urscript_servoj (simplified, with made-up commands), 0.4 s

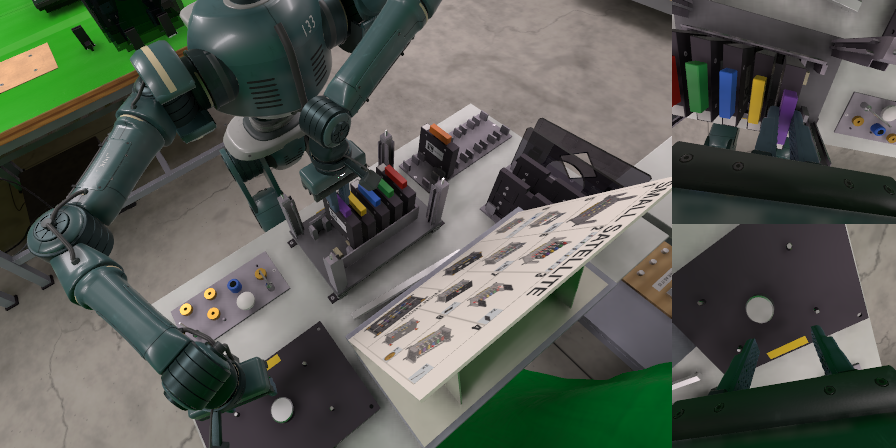R joints 88 53 -90 71 -90 88 -146, 544 -387 113, 0 0 -100, -27 -96 0, 62. L joints 125 -1 -116 99 -54 64 82, 358 -62 179, -1 0 -100, 0 -100 0, 14. Torso joints 364. Base. Camera 731 -255 763, -49 23 -84, 57 81 -11
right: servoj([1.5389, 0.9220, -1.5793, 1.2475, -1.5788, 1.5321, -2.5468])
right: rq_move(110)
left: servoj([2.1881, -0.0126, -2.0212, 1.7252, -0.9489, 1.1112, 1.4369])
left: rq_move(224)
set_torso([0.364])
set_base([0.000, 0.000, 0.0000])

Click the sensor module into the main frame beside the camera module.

right: servoj([1.5381, 0.9199, -1.5795, 1.2431, -1.5783, 1.5319, -2.5490])
left: servoj([2.1439, -0.0377, -2.0648, 1.7320, -0.9932, 1.0521, 1.4595])
left: rq_move(255)
